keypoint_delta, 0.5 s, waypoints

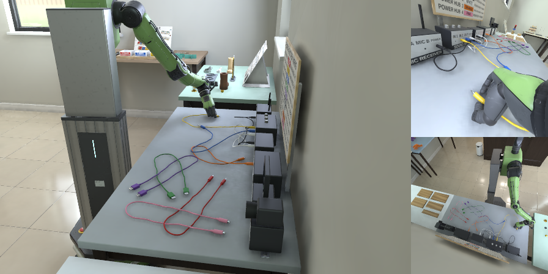R 60 663 1775, 37 93 -1, 0 -1 -100, 12, tips 17 28 107, 17 66 108, 7 43 74, -10 40 66. Base. Camera 663, 0 41 91, 100 0 0

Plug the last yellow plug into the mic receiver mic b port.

R500505500499501496499502508t500505499i500495500m500500499r500500500 B500500500
